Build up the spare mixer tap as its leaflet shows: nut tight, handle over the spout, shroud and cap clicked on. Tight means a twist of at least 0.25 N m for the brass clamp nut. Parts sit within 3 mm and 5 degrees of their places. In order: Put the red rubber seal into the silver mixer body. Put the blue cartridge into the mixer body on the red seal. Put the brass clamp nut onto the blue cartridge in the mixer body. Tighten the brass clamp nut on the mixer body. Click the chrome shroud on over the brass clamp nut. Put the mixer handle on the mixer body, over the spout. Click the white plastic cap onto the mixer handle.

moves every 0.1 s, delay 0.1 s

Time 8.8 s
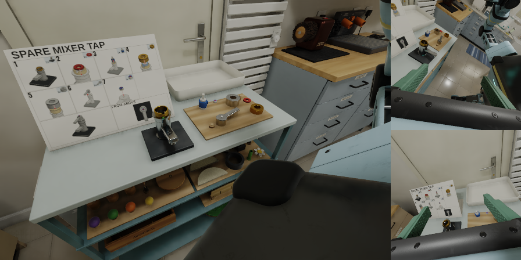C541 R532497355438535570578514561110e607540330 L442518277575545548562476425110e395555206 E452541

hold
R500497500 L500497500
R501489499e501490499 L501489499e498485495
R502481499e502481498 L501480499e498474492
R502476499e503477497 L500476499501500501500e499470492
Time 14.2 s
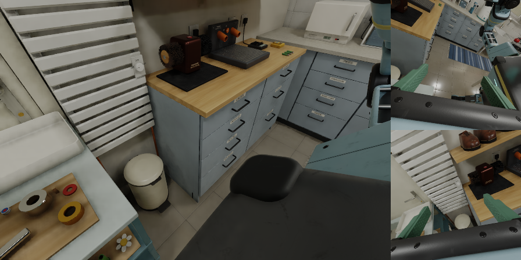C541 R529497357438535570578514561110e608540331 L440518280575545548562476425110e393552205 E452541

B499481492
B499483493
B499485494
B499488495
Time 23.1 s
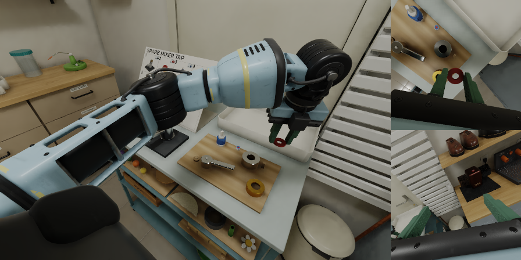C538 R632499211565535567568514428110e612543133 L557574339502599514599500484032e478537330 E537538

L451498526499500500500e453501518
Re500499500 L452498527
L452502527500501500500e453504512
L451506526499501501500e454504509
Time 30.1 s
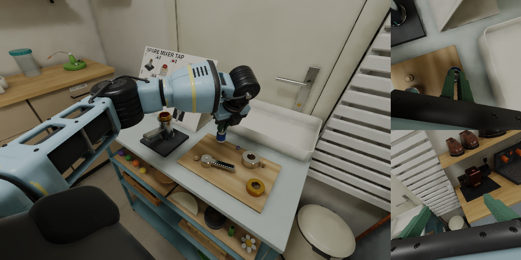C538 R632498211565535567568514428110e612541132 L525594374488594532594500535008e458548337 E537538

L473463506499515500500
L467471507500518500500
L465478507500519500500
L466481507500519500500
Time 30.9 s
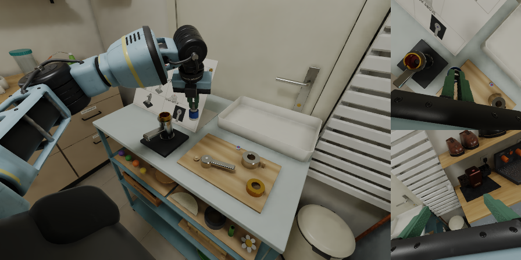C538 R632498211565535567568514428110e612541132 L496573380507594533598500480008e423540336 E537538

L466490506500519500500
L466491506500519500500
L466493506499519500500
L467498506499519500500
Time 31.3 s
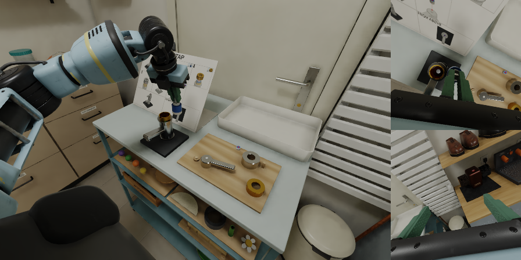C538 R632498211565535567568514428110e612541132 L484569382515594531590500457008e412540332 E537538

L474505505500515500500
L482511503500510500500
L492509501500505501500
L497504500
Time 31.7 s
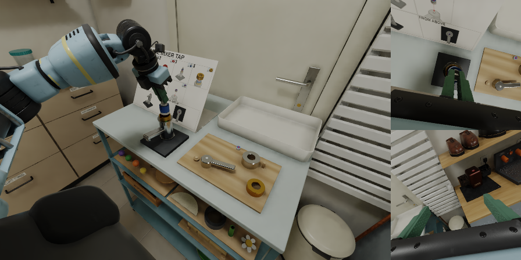C538 R632498211565535567568514428110e612541132 L474572384521594527580499440008e402542328 E537538

hold
L500500500
hold
L500502500
L500505500
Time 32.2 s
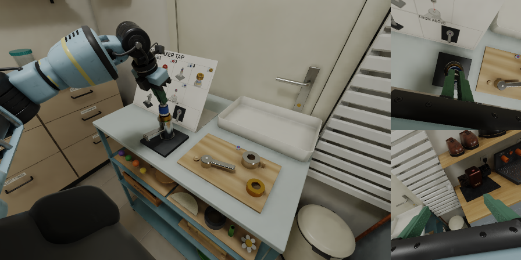C538 R632498211565535567568514428110e612541132 L474572384521594527580500440008e401542328 E537538

L500506500
L500506500
L500506500
L500506500
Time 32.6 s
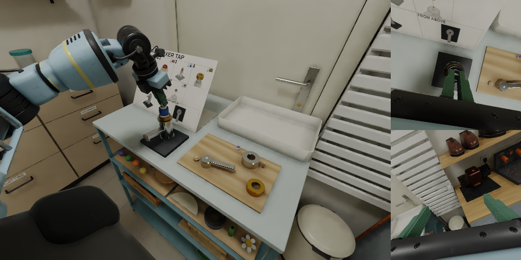C538 R632498211565535567568514428110e612541132 L474575384521594527580500440008e401543327 E537538

L500505500
L500505500
L500505500
L500506500
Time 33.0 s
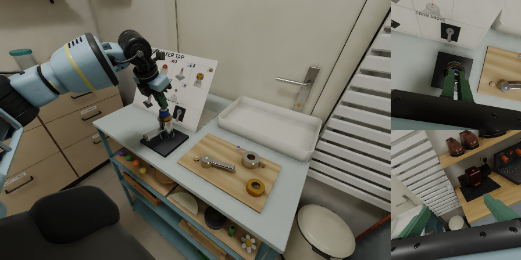C538 R632498211565535567568514428110e612541132 L474578384521594527580500440008e400544327 E537538

L500506500
L500506500
L500505500
L500505500
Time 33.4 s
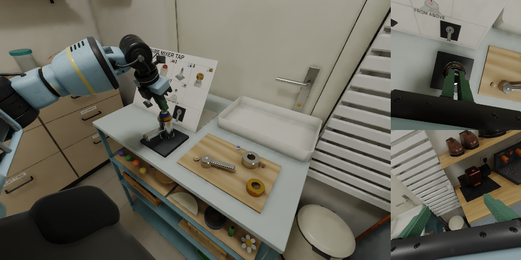C538 R632498211565535567568514428110e612541132 L474580384521594527580500440008e400544327 E537538

hold
hold
hold
L500500501500500500500
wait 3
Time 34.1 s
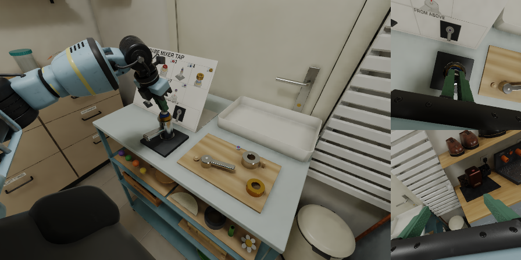C538 R632498211565535567568514428110e612541132 L474580384521594527580500440008e400544327 E537538

L500501500500500500514
L500501500500500500510
hold
hold
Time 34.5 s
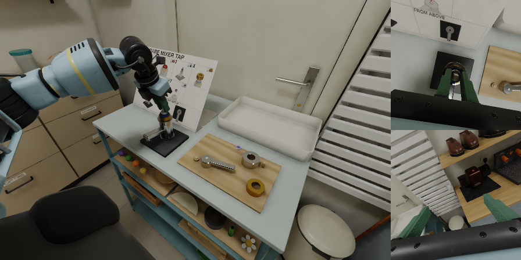C538 R632498211565535567568514428110e612541132 L474580384521594527580500440018e400544327 E537538

L500499500500500500506
L501493499
L502484498
L513481489498497501500
L527486477496492502500
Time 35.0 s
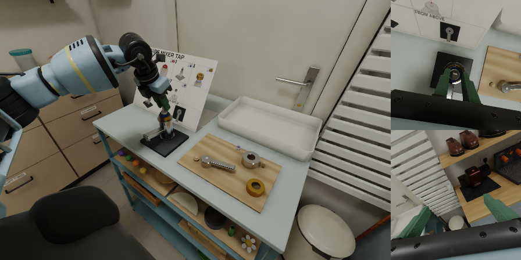C538 R632498211565535567568514428110e612541132 L474577383521594527580500440024e400544327 E537538

L538496469496489503500
L541506466496489503540
L542512465495489503540e533497513
L541514465494488503532e538499513
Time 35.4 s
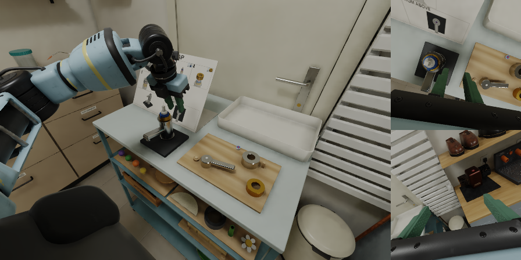C538 R632498211565535567568514428110e612541132 L488575372514596524587500451038e411543332 E537538

L542513465494488502500e538500511
L542514464495488502500e540502509
L542513464495488501500
L541515464494488502500
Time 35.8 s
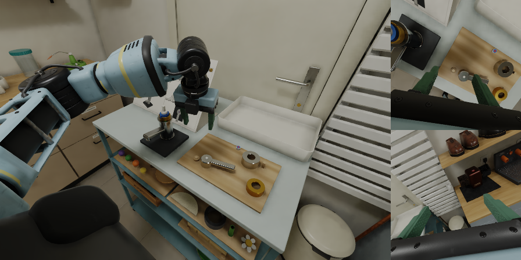C538 R632498211565535567568514428110e612541132 L506581356506598518595500468070e428543337 E537538

L542514465494488501500
L543513464494488501500
L542515464494489500500
L541517465494489500500
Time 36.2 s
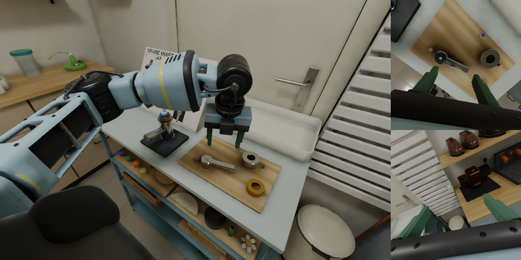C538 R632499211565535567567514428110e612542132 L526588339501600509599500487070e452547338 E537538

L540521466495489500500e540508493
L537523469495490500500
L527524477496492500500
L517524486498495499500
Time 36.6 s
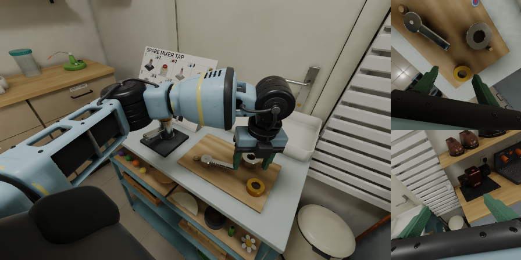C538 R632498211565535567567514428110e611541132 L542596325499600501600501503070e468550334 E537538

L507517494
hold
hold
L499508500500500500495
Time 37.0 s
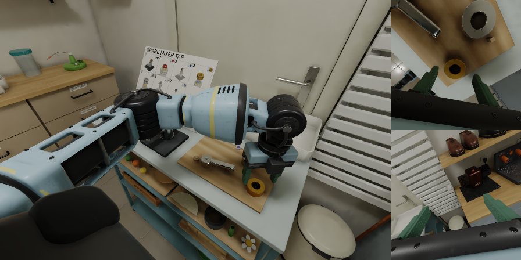C538 R632498211565535567568514428110e612541132 L545602322500600500600500506070e470553334 E537538

L499517500
L499521500
L499518500
L499511500
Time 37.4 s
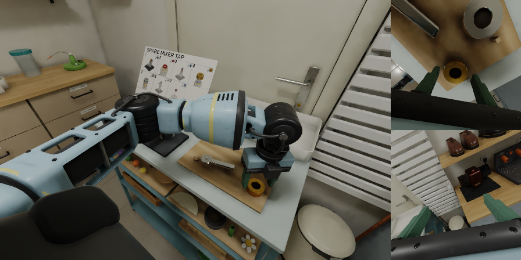C538 R632498211565535567568514428110e612541132 L545608322500600500600500506065e469556333 E537538

hold
hold
L500500500499500500474
hold
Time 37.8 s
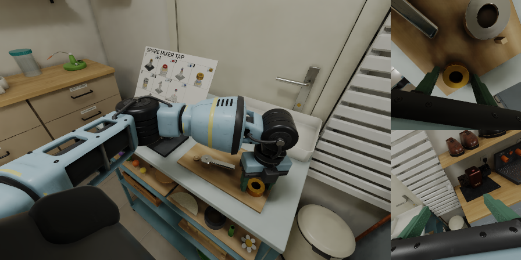C538 R632498211565535567568514428110e612541132 L545610322500600500600500506061e469557333 E537538

L500500500500500500500
hold
hold
hold
L500489500
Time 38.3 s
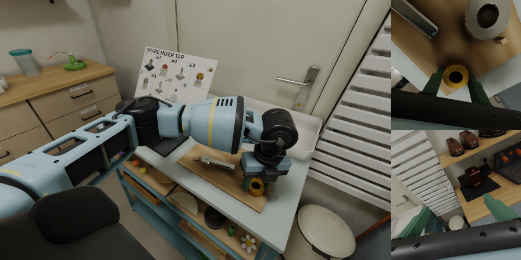C538 R632498211565535567568514428110e612541132 L545610322500600500600500506049e469557333 E537538

L499476501500499500500
L495463505500496500500
L488455510500493500500
L480457517500488500500
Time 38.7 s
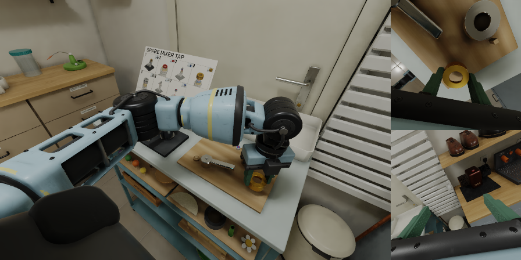C538 R632498211565535567568514428110e612541132 L544601323500600500600500509049e468553334 E537538

L473463523500484500500
L470472525499482500500
L469478526500481500500
L469485526500480501500
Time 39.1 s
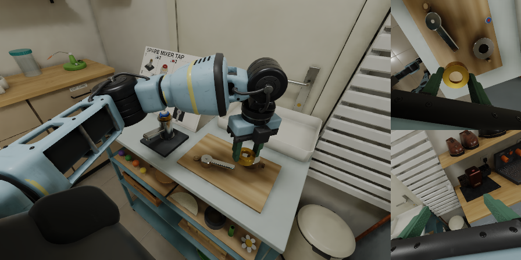C538 R632498211565535567568514428110e612541132 L534585332501600500595499530049e458546337 E537538

L469488526500481501500e471487503
L469490526500481500500e469484501
L469490526500481500500e470488500
L469491526500481500500e472492499
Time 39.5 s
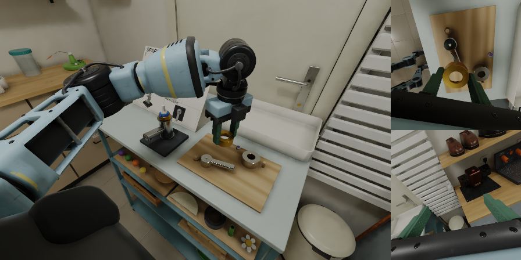C538 R632499211565535568568514428110e612542132 L519580345501600500581500559049e442541339 E537538

L469494526500481501500
L470490527500481500500
L469493526500481500500
L469491526501481500500
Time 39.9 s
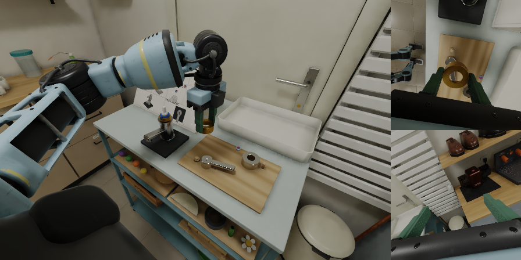C538 R632499211565535567568514428110e612543133 L506577356500600499561500579049e432540338 E537538

L469491526500481501500
L469491525500481501500
L469492525500481500500
L469492526501481500500
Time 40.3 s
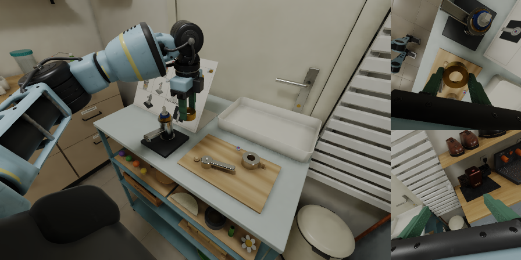C538 R632499211565535567568514428110e612543132 L492573367500600500536501593049e424539336 E537538

L469492526500481500500
L469494526500481500500
L471499524501482500500
L477512518501486501500
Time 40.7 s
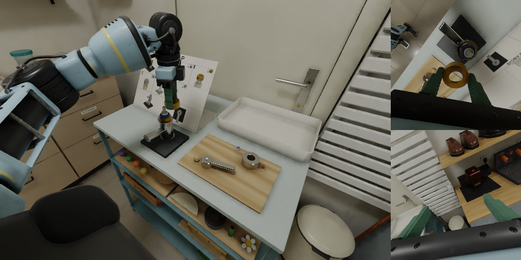C538 R632499211565535567568514428110e612543133 L480570378500600499511501599049e421538336 E537538

L485524512500491501500
L493528506500496500500
L498523502
L500513500
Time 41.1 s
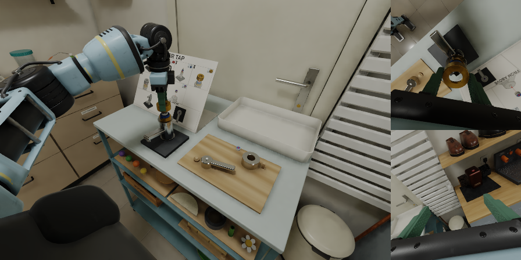C538 R632499211565535567568514428110e612542132 L473580383500600500496500600049e417542334 E537538

L500504500
hold
hold
L500501500
L501503500
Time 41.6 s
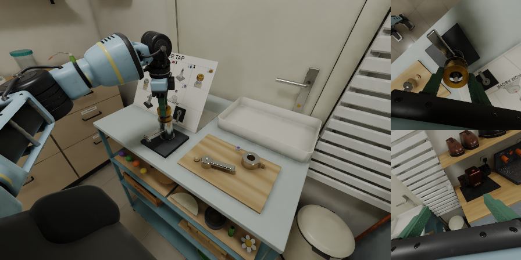C538 R632499211565535567568514428110e612542132 L473582383500600500496500600049e416543334 E537538

L501504500
L501505500
L500505500
L500505500
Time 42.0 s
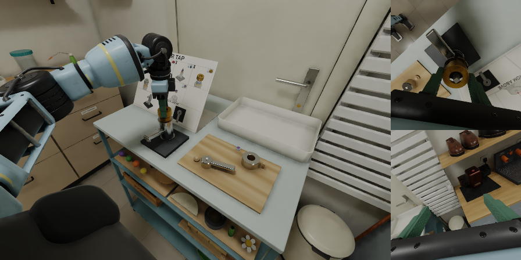C538 R632499211565535567568514428110e612542132 L474584383500600500496500600049e416544334 E537538

L500505500
L500505500
L500504500
hold
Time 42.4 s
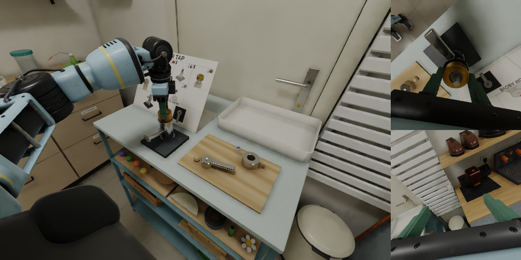C538 R632499211565535567568514428110e612542133 L473586383500600500496500600050e416544334 E537538

hold
L500502500500521500500
L500502500500543500500e500497501
L500502500499553500500
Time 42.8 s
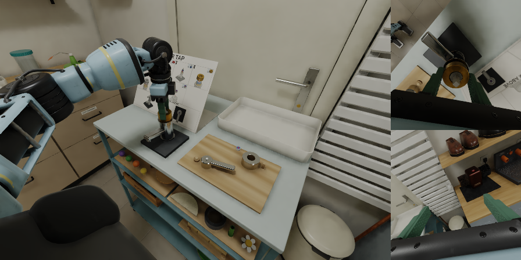C538 R632499211565535567568514428110e612542133 L473586383500600500516500599049e416544334 E537538

L500502500499554500500
L500502500499553500500
L500502500499553501500
L500502500499553501500
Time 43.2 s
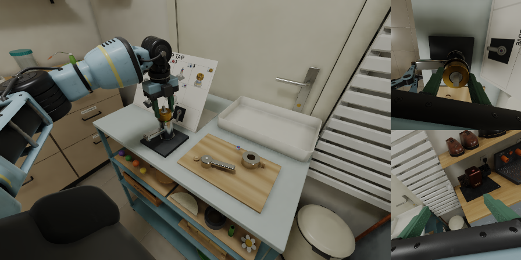C538 R632498211565535567568514428110e612542132 L473585383500600500586499550049e416543334 E537538

L500502500499554501500
L500502500499554501500e502497501
L500502500499553501500
L500502500500552501500
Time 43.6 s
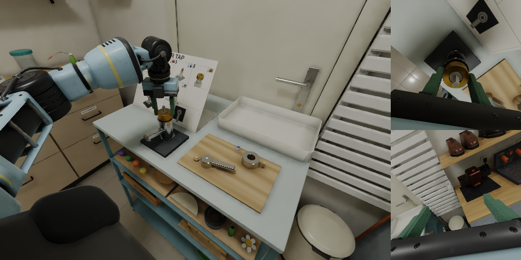C538 R632499211565535567568514428110e612542132 L473585383501600500599499483049e416543334 E537538

L500502500500553501500
L500502500500553501500
L500502500500553501500
L500502500500554501500
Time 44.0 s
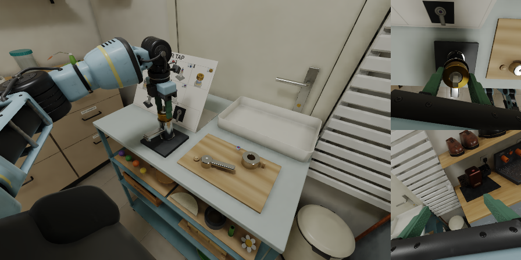C538 R632499211565535567568514428110e612542132 L473585383501600500558499419049e415543334 E537538

L500502500500553501500
L501502500500552501500e502497501
L501502500500553501500
L500502500500553501500
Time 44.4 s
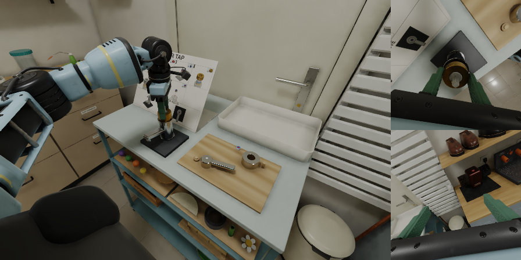C538 R632499211565535567568514428110e612542132 L473585383500600500474500403049e416543334 E537538

L500502500500553500500
L500502500500553500500
L501502500499553500500
L501502500499553501500
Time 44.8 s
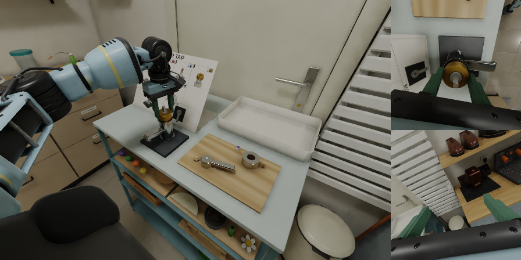C538 R632499211565535567568514428110e612542132 L473585383500600500414500450049e416543334 E537538

L500502500500553501500e501498501
L500502500499553501500
L500502500499553501500
L500502500499553501500
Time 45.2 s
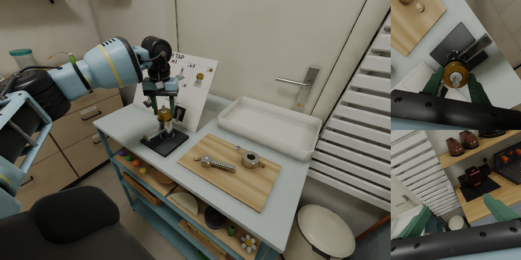C538 R632498211565535567568514428110e612541132 L473585383501600500401501516049e415543334 E537538

L500502500500549501500
L500502500500531501500
L500502500500512501500
hold
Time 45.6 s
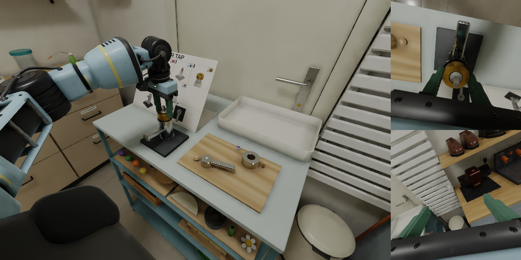C538 R632498211565535567568514428110e612541132 L473585383501600500426501567049e415543334 E537538

hold
L500500500500500500500
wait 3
L500500500500500500514
L500500500500500500510
hold
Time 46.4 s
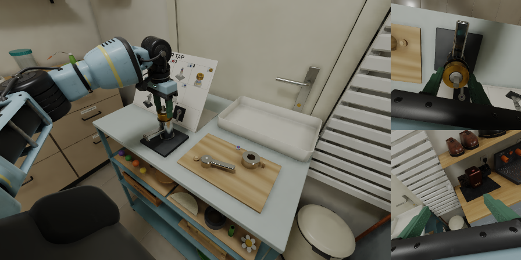C538 R632498211565535567568514428110e612541132 L473585383501600500426501567059e415543334 E537538

hold
L500500500500498500500
L500501500500481501500
L500502500500460501500
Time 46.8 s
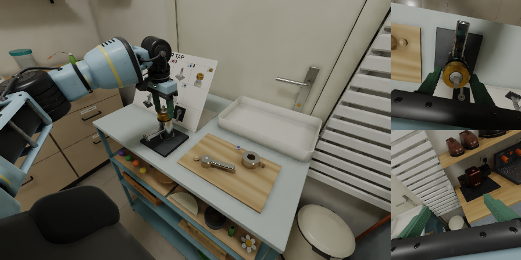C538 R632498211565535567568514428110e612541132 L473585383501600500423501564059e415543334 E537538

L501501500500448500500
L500500500501445500500
L500500500501445500500
L500500500500444500500e499499499
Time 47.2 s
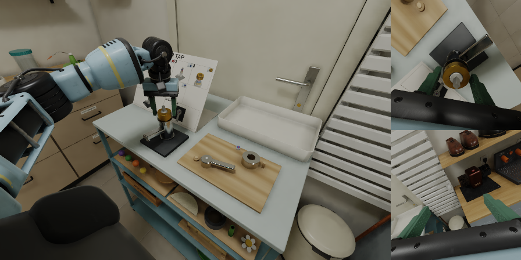C538 R632498211565535567568514428110e612541132 L473585383500600500400500494059e416544334 E537538

L500500500500444500500
L500500500501445500500
L500500500501445500500
L499500500501445499500
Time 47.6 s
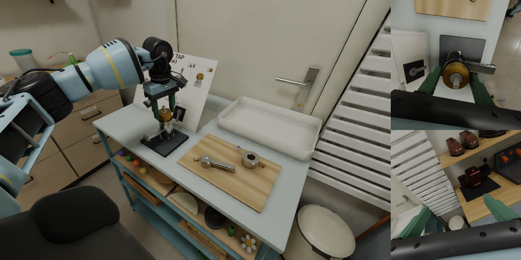C538 R632498211565535567568514428110e612541132 L473586383500600500446500416059e416544334 E537538

L500500500500445499500e498498499
L500500500500445500500
L500500500501445500500
L500500500501444500500
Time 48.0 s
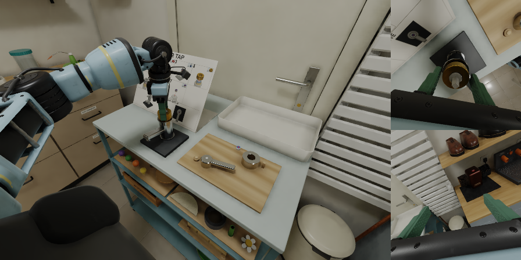C538 R632498211565535567568514428110e612541132 L473586383500600500515500401059e416544334 E537538

L500500500500445500500
L500500500500445500500
L500500500501445500500e498498499
L500500500501444500500
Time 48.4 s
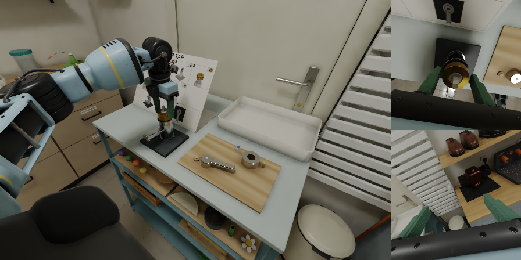C538 R632498211565535567568514428110e612541132 L473585383500600500588500453059e416544334 E537538

L500500500500445500500
L500500500500445500500
L500500500501445500500
L500500500501445500500e500499500
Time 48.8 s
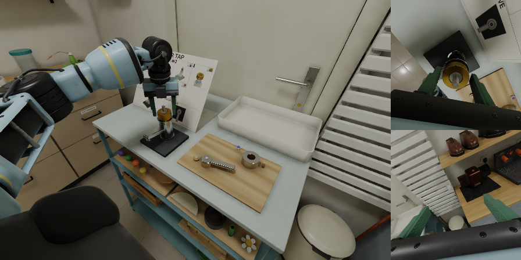C538 R632498211565535567568514428110e612541132 L473585383500600500595500532059e416544334 E537538

L500500500500444500500
L500500500500445500500
L500501500501445500500
L500500500501446500500e498498499
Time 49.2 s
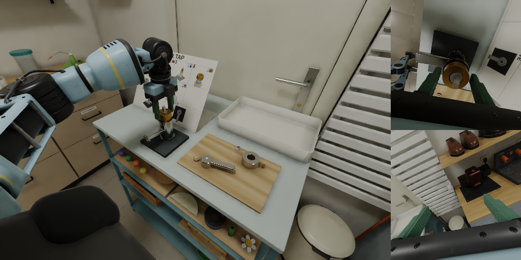C538 R632499211565535567568514428110e612542132 L473586383500600500549501587059e416545334 E537538

L500500500500464499500
L500499500500486499500
L500500500500497500500
L500500500500500501479
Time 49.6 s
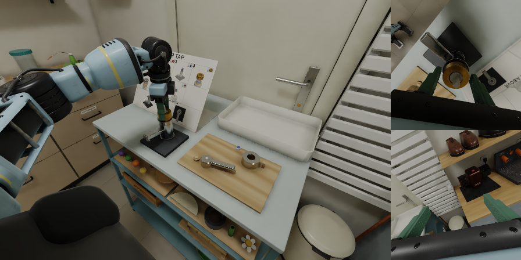C538 R632498211565535567568514428110e612541132 L473585383500600500508500600059e416544334 E537538

hold
hold
hold
L500500500500502500500
L500500500500519500500
